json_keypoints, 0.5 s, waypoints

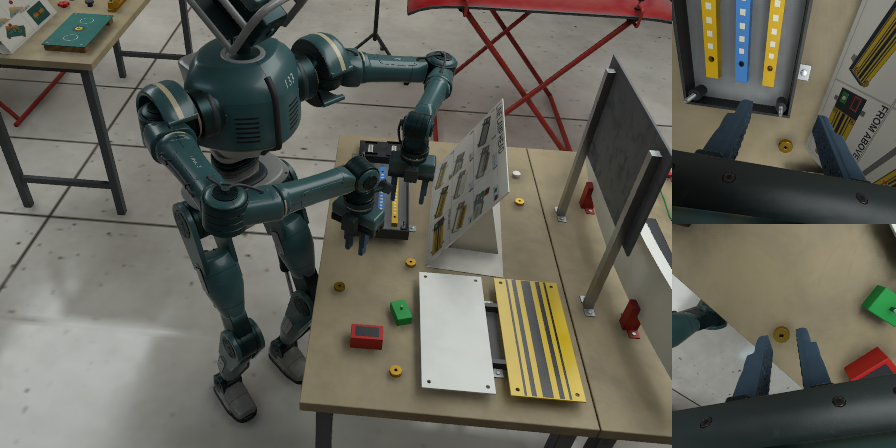R 407 34 119, -1 1 -100, 96 28 -1, 25. L 354 254 125, -1 -1 -100, 75 66 -1, 61. Base. Camera 1160 -691 1092, -57 50 -66, 64 77 3
{"right": {"points": [408.3, 32.9, 239.1, 385.7, 27.5, 119.2, 428.7, 40.2, 119.0]}, "left": {"points": [354.4, 255.3, 244.7, 384.0, 280.7, 124.3, 323.2, 227.7, 125.2]}, "base": [0.0, 0.0, 0.000]}

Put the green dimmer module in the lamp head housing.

{"right": {"points": [370.0, -18.5, 239.3, 348.8, -25.4, 119.3, 391.1, -10.3, 119.3]}, "left": {"points": [453.3, 161.4, 229.9, 502.7, 168.3, 109.9, 404.1, 153.7, 109.9]}, "base": [0.3, -0.5, 0.001]}
